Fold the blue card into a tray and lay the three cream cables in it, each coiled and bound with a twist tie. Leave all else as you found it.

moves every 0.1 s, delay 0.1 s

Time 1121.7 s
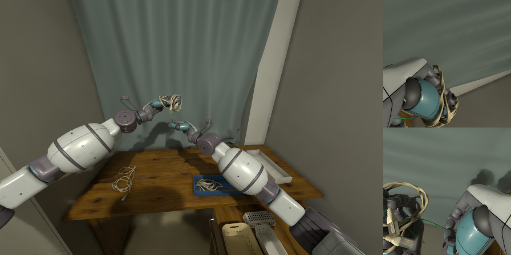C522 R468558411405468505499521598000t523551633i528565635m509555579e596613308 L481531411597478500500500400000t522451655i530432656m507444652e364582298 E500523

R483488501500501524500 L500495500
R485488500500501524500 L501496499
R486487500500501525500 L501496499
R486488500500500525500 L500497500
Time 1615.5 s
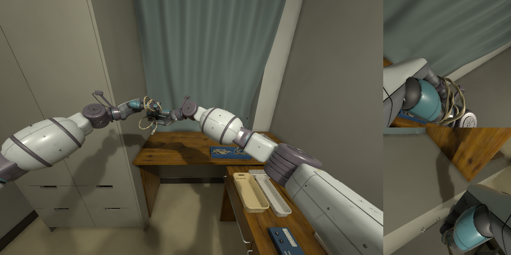C522 R441553426402478497480585549000t519552652i529564654m506560654e577568332 L456537405600500491491501400000t521447653i530435656m506444651e351573286 E500523

R505474523492501496500
R506471521496501497500
R506468518499501497500
R507464515503500497500
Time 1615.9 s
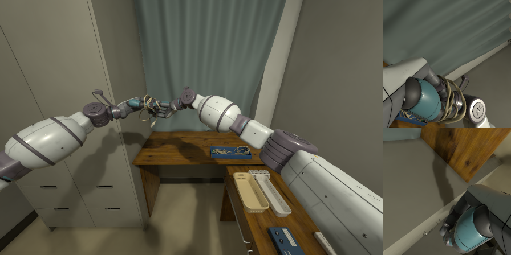C522 R441544432402483502485590542000t516552652i529561653m506562654e572556334 L456536406599500489489504401000t521446653i531433656m506442652e353574288 E500523

R507461511507499497500
R507458507510499496500e496473501
R506456503512499496500e500472500
R506455498514499496500t509517494e503475499
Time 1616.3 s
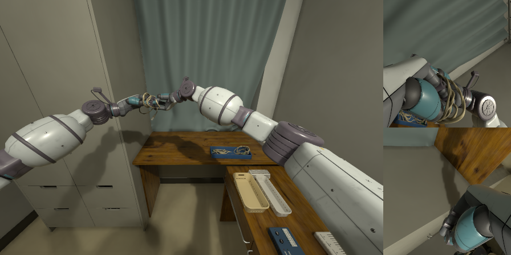C522 R442533432401486503489584552000t514554651i529560653m506564655e573549334 L455533406599502488488507401000t521445653i531433656m507441652e353574288 E500523

R505456492516498496500e507478497
R500471481518498495500
R500478475520499497500
R501480473522499498500
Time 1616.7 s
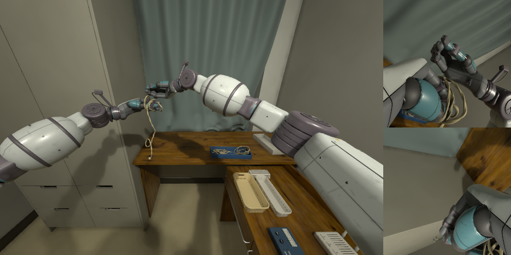C522 R443516427400490500493567574000t517554652i530561653m506563655e578541333 L457537404600501491491501400000t521446653i531434656m506444651e351573286 E500523

R502481473523499498500m500495496 L501500501498499500500
R501484471524499498500
R500487469525500498500m501494496e523493492
R499491467526500498500t505510496i500496498m501496498e521498493
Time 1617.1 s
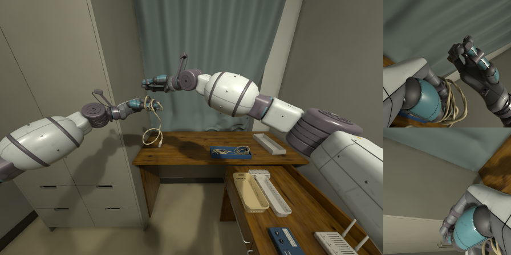C522 R444509415400495497495539592000t517554652i530561653m505564654e587538330 L457537404600500492492499400000t521446653i531434656m506444651e350571285 E500523

R498494466527499498500t504502499i501501500m500499500 L500499500501500500500
R498497466527499498500t503498500i501504501m499500500
R499497469525499499500t503498500m499500500
R500498480516499500500t503498500
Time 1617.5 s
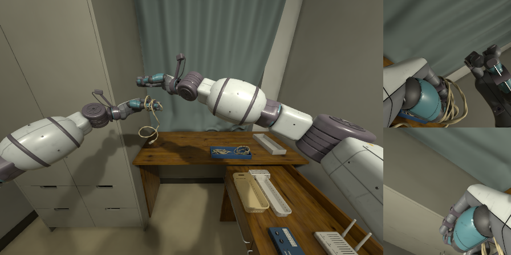C522 R443507403400500496496506600000t518553651i531563653m505564654e594542329 L457536404600500492492500400000t521446653i531434656m506444651e350572285 E500523

Rt502499500
hold
Rm501500500
hold
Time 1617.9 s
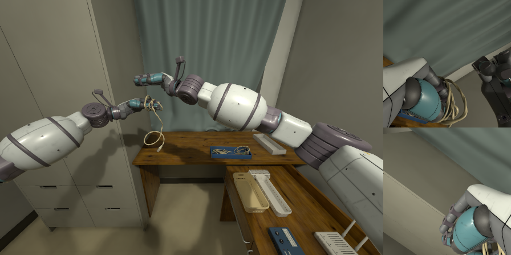C522 R443506398400501495495491600000t519551652i531566654m505564654e595548328 L457536404600500492492500400000t521446653i531434656m506444651e350572285 E500523

Rt501501500
Rm500499500 L500500500
hold
R500500501i500499500
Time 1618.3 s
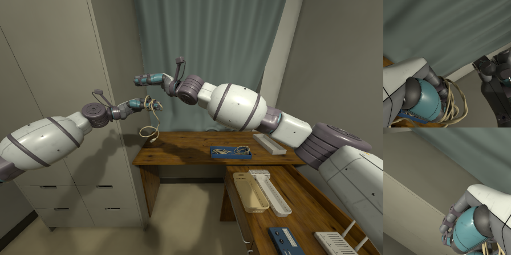C522 R443506398400501495495492600000t520551652i531566654m505564655e595549328 L457536404600500492492500400000t521446653i531434656m506444651e350572285 E500523

Rt501501500
R500500500
Rt501502500
hold
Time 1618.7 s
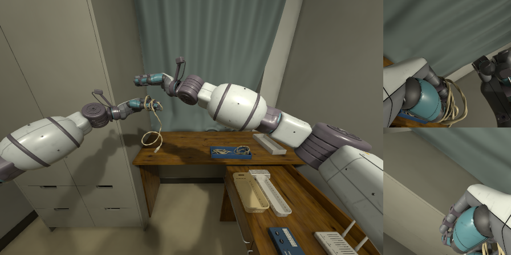C522 R443506398400501495495492600000t520551652i531565654m505564655e595548328 L457536404600500492492500400000t521446653i531434656m506444651e350572285 E500523

hold
Rt502502500i499498499
hold
hold
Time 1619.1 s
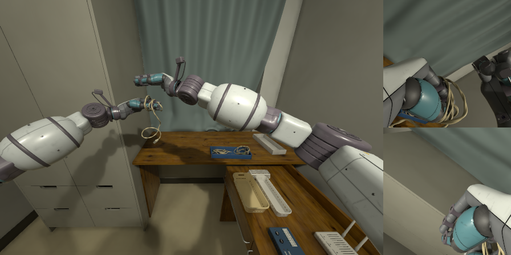C522 R443506398400501495495492600000t520552652i530565654m505564655e595548328 L457536404600500492492500400000t521446653i531434656m506444651e350572285 E500523

hold
hold
hold
hold
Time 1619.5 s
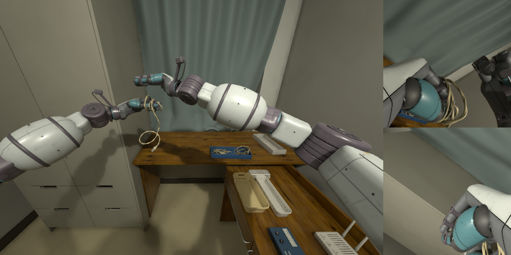C522 R443506398400501495495492600000t520552652i530566654m505564655e595548328 L457536404600500492492500400000t521446653i531434656m506444651e350572285 E500523

hold
Ri500499500
hold
hold
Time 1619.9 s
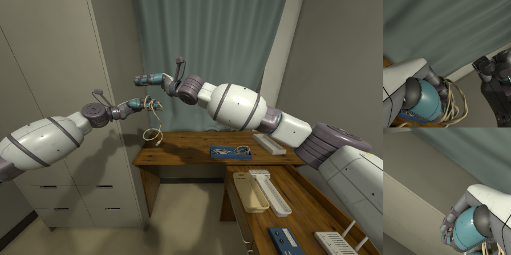C522 R443506398400501495495492600000t520552652i530566654m505564655e595548328 L457536404600500492492500400000t521446653i531434656m506444651e350572285 E500523

hold
hold
R522502498498498500500t502499500i500500499m500501499e524485490
R544504496496497500500t501489502i500510501m500511501e545470479
